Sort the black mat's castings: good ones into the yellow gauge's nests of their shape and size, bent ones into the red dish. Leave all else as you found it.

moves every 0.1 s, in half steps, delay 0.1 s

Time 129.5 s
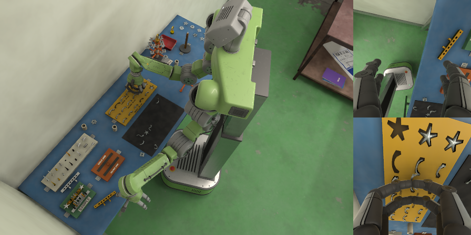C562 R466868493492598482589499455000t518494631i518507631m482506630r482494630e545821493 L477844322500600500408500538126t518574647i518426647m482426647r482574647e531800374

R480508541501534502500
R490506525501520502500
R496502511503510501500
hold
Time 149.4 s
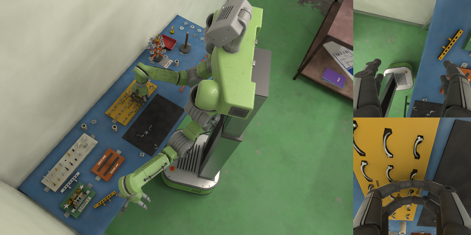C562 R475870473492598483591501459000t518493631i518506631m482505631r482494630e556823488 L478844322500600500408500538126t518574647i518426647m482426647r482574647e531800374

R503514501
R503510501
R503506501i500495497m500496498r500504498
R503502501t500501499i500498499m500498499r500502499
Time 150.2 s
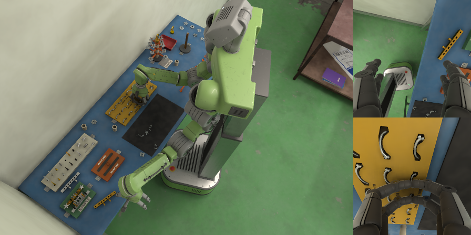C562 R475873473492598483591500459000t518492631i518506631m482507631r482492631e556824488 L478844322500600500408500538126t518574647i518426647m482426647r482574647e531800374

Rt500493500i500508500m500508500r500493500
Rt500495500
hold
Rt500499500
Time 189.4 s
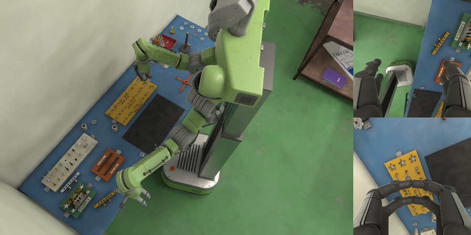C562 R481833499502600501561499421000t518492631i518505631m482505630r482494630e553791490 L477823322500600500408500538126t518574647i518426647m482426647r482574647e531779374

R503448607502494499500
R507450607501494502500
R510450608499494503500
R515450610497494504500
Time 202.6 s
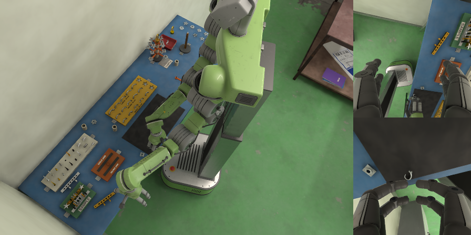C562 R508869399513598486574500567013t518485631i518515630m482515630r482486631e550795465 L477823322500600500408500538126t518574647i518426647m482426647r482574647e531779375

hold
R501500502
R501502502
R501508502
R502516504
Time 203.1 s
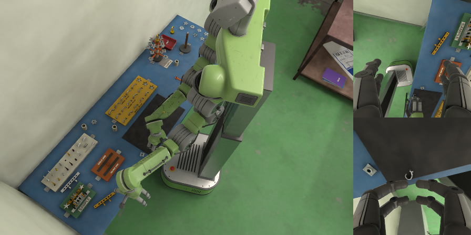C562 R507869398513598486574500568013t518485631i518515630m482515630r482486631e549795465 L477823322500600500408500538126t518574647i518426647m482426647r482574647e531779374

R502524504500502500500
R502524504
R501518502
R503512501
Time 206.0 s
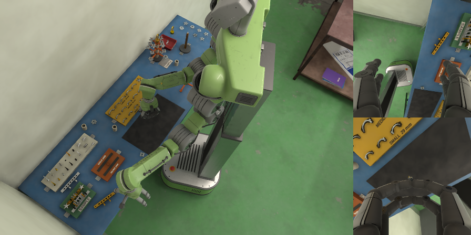C562 R491849445503600492594500535000t518493631i518507631m482505630r482495630e559794483 L477823322500600500408500538126t518574647i518426647m482426647r482574647e531779374

R469456606510524502500
R471458605510524502500
R473458606510522502500
R475458610509522500500
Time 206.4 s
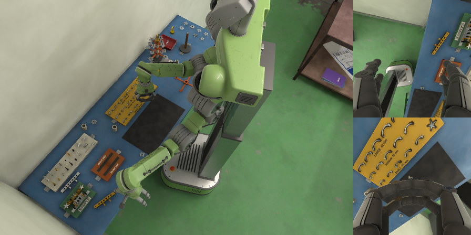C562 R485840466500600497598500520000t518493631i518507631m482505630r482495630e558791486 L477823322500600500408500538126t518574647i518426647m482426647r482574647e531779374

R480458610507520501500
R482458611507520501500
R485458612507520501500
R488458613506520499500
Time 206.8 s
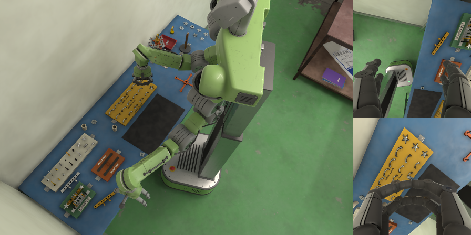C562 R481833486500600500600500507000t518493631i518507631m482505630r482495630e557788488 L477823322500600500408500538126t518574647i518426647m482426647r482574647e531779374

R494460612506518499500
R499458614504518500500
R506460613504516500500
R511460615502516499500
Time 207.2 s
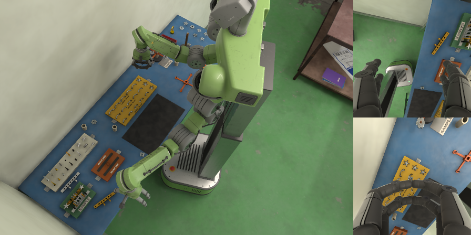C562 R480823511500600503600500493000t518493631i518507631m482505630r482495630e552782493 L477823322500600500408500538126t518574647i518426647m482426647r482574647e531779374

R519460613502514499500
R523460613500512500500
R528464609500512500500
R531466605498510501500
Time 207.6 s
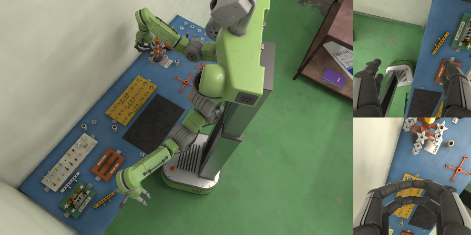C562 R484815534500600502599500483000t518493631i518507631m482505630r482495630e549776499 L477823322500600500408500538126t518574647i518426647m482426647r482574647e531779374

R534470599498510501500
R534474594496508502500
R535480587496508500500
R537484582494506501500
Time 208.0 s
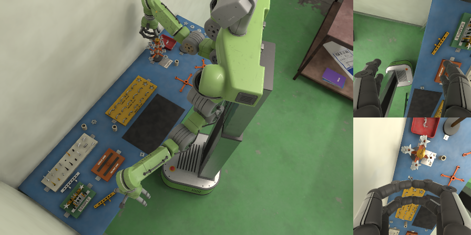C562 R490810553500600498597500477000t518493631i518507631m482505630r482495630e547771507 L477823322500600500408500538126t518574647i518426647m482426647r482574647e531779374

R539488581495506503500
R540492578495506503500
R542500573494508501500
R543508570492508502500
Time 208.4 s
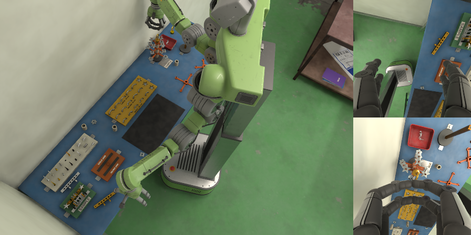C562 R498809569498600493596500472000t518493631i518507631m482505630r482495630e547767516 L477823322500600500408500538126t518574647i518426647m482426647r482574647e531779374

R541518567493506503500
R538528561493506503500
R533538551493508503500
R530544543495508503500
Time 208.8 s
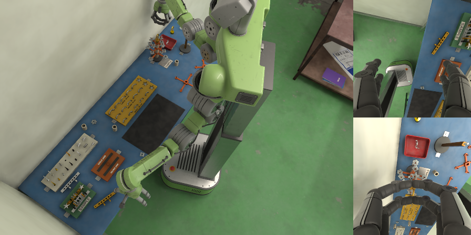C562 R506815582496599487595500468000t518493631i518507631m482505630r482495630e547768526 L478823322500600500408500538126t518574647i518426647m482426647r482574647e531779374

R524548535496506502500
R520550528496506502500
R518554523498506501500
R517556521499506503500
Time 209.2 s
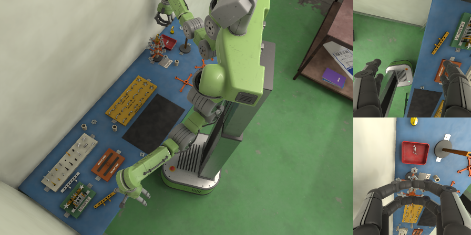C562 R510825588494598483593499464000t518493631i518507631m482505630r482495630e548772530 L477823322500600500408500538126t518574647i518426647m482426647r482574647e531779374

R513556518499506503500
R512556516501506502500
R511556514500506500500
R511556513500506500500
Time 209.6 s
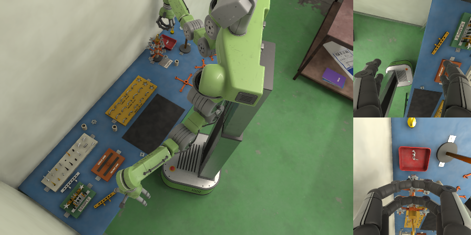C562 R512837592493598483592500460000t518493631i518507631m482505630r482495630e549777533 L478823322500600500408500538126t518574647i518426647m482426647r482574647e531779374

R509556509500506500500
R508558507501506502500
R507556510
R508558507501504502500
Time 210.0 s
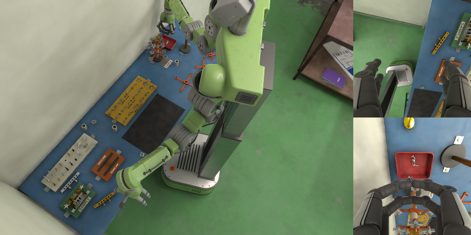C562 R513850594492598482590500457000t518493631i518507631m482505630r482495630e549781535 L477823322500600500408500538126t518574647i518426647m482426647r482574647e531779374

R507556505500504500500
R506554504500504500500
R504544503
R503536501503502501500
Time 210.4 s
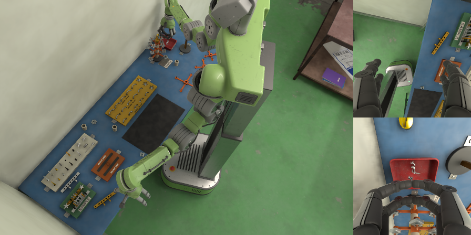C562 R514861595492598482589499454000t518493631i518507631m482505630r482495630e549782537 L478823322500600500408500538126t518574647i518426647m482426647r482574647e531779374

R503526501
R502514499
R502506499
hold
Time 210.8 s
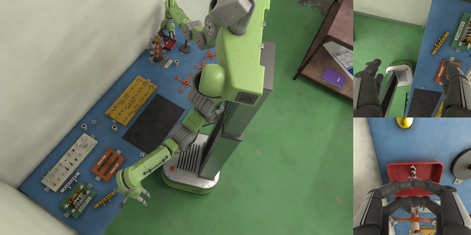C562 R514865596491598483589500454000t518493631i518507631m482505630r482495630e549783538 L478823322500600500408500538126t518574647i518426647m482426647r482574647e531779374

hold
hold
R508500498
R513502498
R519506498
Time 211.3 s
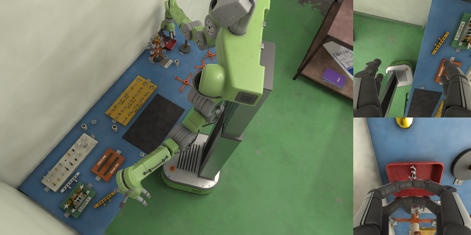C562 R515865595491598483589500454000t518493631i518507631m482505630r482495630e550783537 L477823322500600500408500538126t518574647i518426647m482426647r482574647e531779374

R521508497
R516516497
R506524499
R502526499
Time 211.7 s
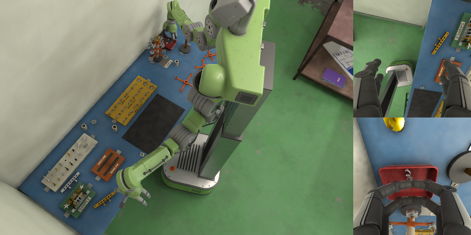C562 R518868595491598483589500454000t518493631i518507631m482505630r482495630e551784537 L478823322500600500408500538126t518574647i518426647m482426647r482574647e531779374

R500522500
R502516499
R502508499t500506496i500490494m500491495r500510494
Rt500502498i500496498m500497498r500504498
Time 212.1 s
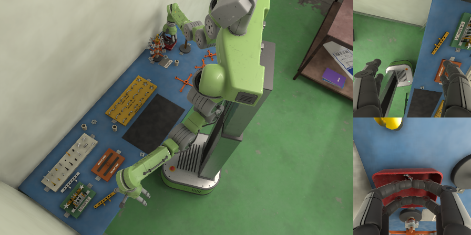C562 R518872595491598483589500454000t518493631i518507631m482505630r482495630e550784539 L477823322500600500408500538126t518574647i518426647m482426647r482574647e531779374

Rt500499500i500501500m500501500r500499500
R502500499t500498500m500501500
Rt500495500i500505500m500504500r500495500
Rt500493500i500507500m500507500r500493500
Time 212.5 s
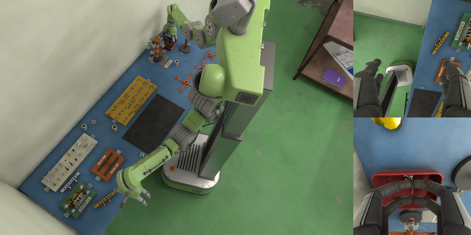C562 R518873595491598483589500454000t518492631i518508631m482507630r482493631e550784539 L478823322500600500408500538126t518574647i518426647m482426647r482574647e531779374

Rr500493500
hold
hold
Rm500501500
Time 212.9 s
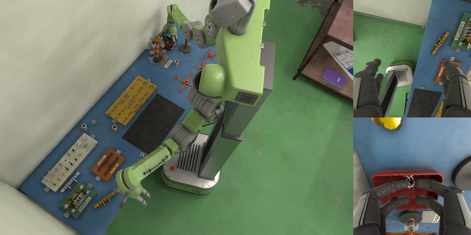C562 R518873595491598483589500454012t518485631i518514631m482513630r482486631e550784539 L477823322500600500408500538126t518574647i518426647m482426647r482574647e531779374

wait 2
R501490497
R501478497
R502460499
R500444500
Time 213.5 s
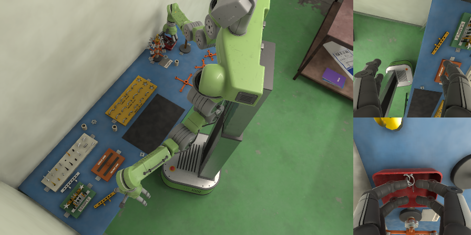C562 R518871595491598483589500454013t518485631i518514631m482514631r482485631e550784538 L477823322500600500408500538126t518574647i518426647m482426647r482574647e531779374

R502430499
R504422498t500498500i500503500m500503500r500497500
R507416501t500492500i500509500m500508500r500492500
R510416502t500487500i500514500m500513500r500487500
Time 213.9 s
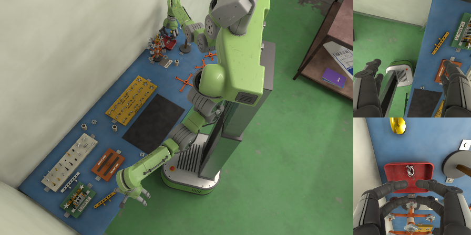C562 R518856595491598484589500454016t518484631i518516631m482516631r482484631e552783534 L478823322500600500408500538126t518574647i518426647m482426647r482574647e531779374

R512416503t500487501i500514500m500514500r500487500
R513418505i500509500
R513420505m500505500
R511428504
